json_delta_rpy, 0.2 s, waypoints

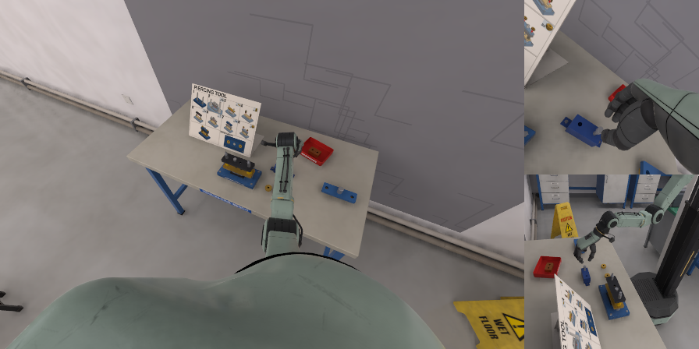R 736 252 930, 0 0 -100, 100 7 0, 25, tips 19 34 149, 31 78 150, 8 78 150, -13 49 79. Base. Camera 94 35 1713, 51 29 -81, 49 -87 0

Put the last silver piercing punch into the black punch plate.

{"arm": {"position": {"x": 2.1, "y": -3.4, "z": -10.1}, "rotation": {"roll": -0.5, "pitch": -0.8, "yaw": 0.4}, "thumb": {"thumb_x": 0.0, "thumb_y": 0.1, "thumb_z": 0.0}, "index": {"index_x": 0.0, "index_y": 0.1, "index_z": 0.0}, "middle": {"middle_x": 0.0, "middle_y": 1.6, "middle_z": 0.1}, "ring": {"ring_x": -0.5, "ring_y": 0.0, "ring_z": -0.8}}, "base": {"forward": -0.2, "left": 0.0, "turn_left": 0.0}}
